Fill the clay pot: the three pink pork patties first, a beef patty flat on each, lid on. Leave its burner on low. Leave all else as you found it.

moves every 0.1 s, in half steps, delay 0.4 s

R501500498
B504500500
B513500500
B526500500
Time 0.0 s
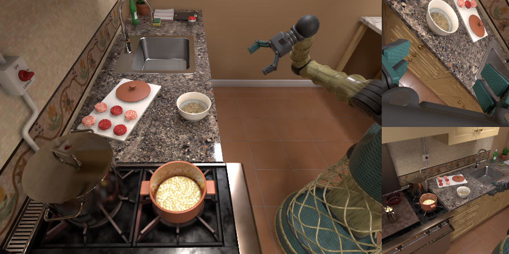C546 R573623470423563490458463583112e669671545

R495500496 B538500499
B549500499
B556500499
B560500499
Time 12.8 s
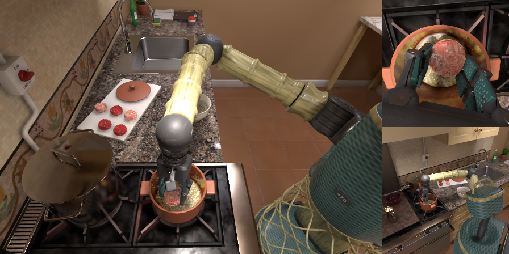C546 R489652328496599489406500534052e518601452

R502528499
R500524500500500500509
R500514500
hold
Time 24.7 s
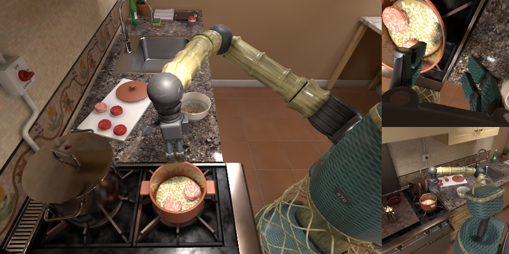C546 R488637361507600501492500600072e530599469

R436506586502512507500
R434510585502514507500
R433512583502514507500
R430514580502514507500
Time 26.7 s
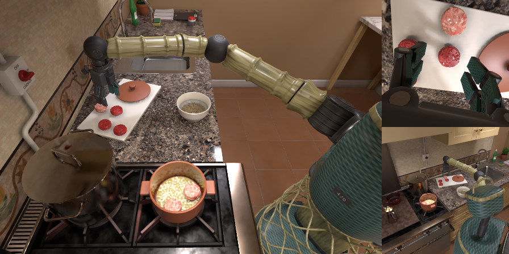C546 R406654443491600504542500591072e529611473

hold
hold
R504496495
hold
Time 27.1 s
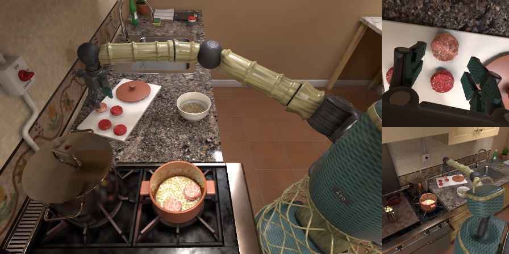C546 R396662449490599505544500590072e522613465

hold
R504498495
R504498493
hold
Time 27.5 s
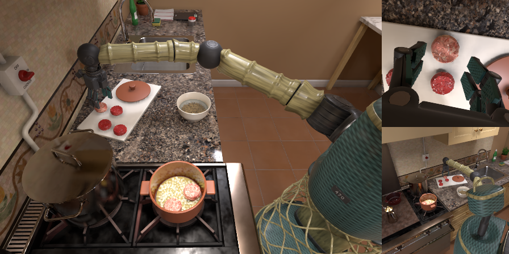C546 R396662448489599505544500590072e522613464

hold
R502502499
hold
R499506502
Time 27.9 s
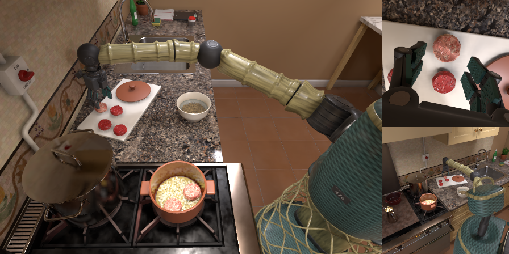C546 R396662447489599505544500590072e522613465

R495518505
R490530506
R490542506
R495546505
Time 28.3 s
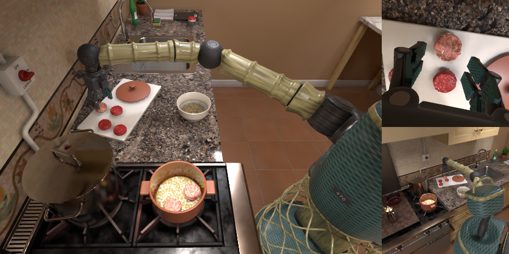C546 R397662447489599505544500590072e522613465

R498542506
R499530502
R503514497
hold
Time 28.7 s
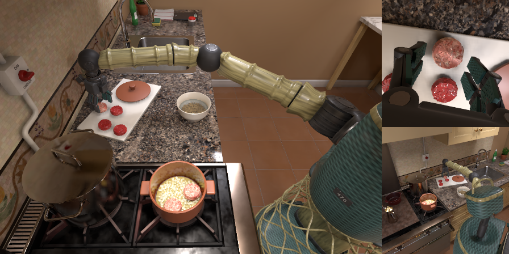C546 R395669448489599505544500590072e521615463

hold
R504498495500500500478
hold
hold
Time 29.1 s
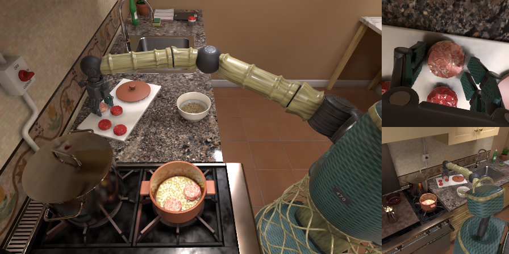C546 R394675449489599505544500590072e521618463

hold
hold
hold
hold
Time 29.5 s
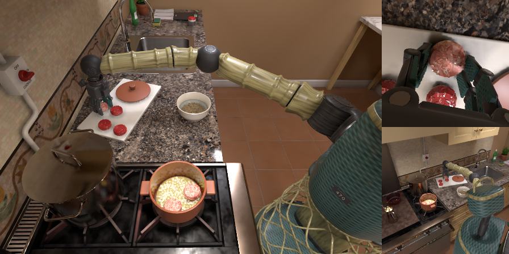C546 R395674449490599505544500590052e521617464

hold
R501486498
R501464498
R510434494
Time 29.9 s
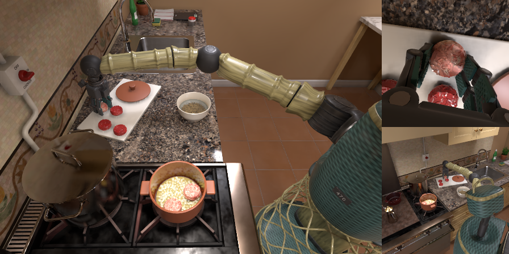C546 R395674448489599505544500590052e521617463

R522418488
R548428468500504500500
R573450448502508501500
R586466437502510501500
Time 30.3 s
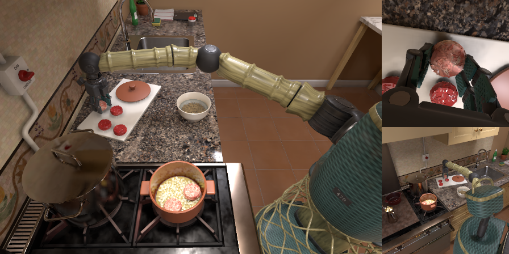C546 R395669448489599505544500590052e521616463

R589474434500508500500e537506552
R588480429499508498500e532510542
R587480429499508498500e528508535
R583480426499510498500
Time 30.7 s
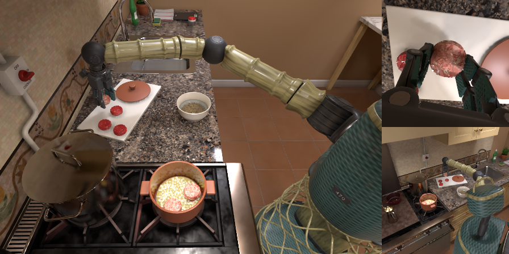C546 R406656441489599506547500588052e527611471

R581480425499510498500
R580482423499508498500
R578482422499508498500
R574482423499510498500
